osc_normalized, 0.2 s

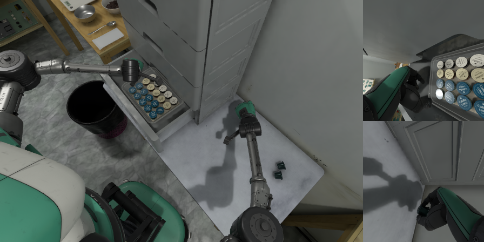R 729 -183 47, 54 -31 -78, 50 87 -1, 11, tips 15 29 124, 16 66 125, 7 45 63, -10 42 57, -22 41 51. L 537 298 150, -18 34 -92, -89 -46 0, 27, tips 15 -18 124, 15 -76 125, 6 -44 74, -10 -40 66, -22 -39 59. Base. Camera 235 -205 850, 33 28 -90, 60 -80 -3

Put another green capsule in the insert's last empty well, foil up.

[-0.025, 0.003, -0.003, 0.028, 0.093, 0.168, 1.00, 0.000, 0.000, 0.000, 0.000, 0.000, 0.000, 0.000, 0.000, 0.000, 0.000, 0.000, 0.000, 0.000, 0.000, 0.000, -0.032, -0.044, 0.151, -0.029, -0.016, -0.026, 0.44, 0.000, 0.000, 0.000, 0.000, 0.000, 0.000, 0.000, 0.000, 0.000, 0.000, 0.000, 0.000, 0.000, 0.000, 0.000, 0.000, 0.000, 0.000]
